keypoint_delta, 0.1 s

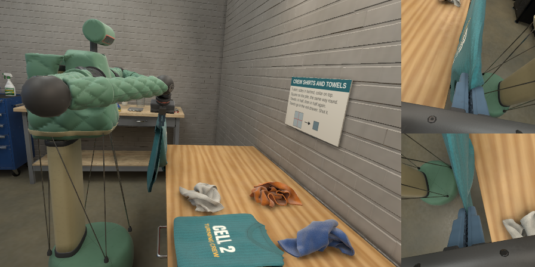R -177 256 1172, -9 92 37, 99 4 14, 2. L -270 258 1809, 9 61 -79, -99 -3 -14, 2. Base. Camera 1387, 2 24 97, 100 -7 0

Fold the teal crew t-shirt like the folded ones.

R506530501501500499492500498 L506530501501500500493501499 B500500500
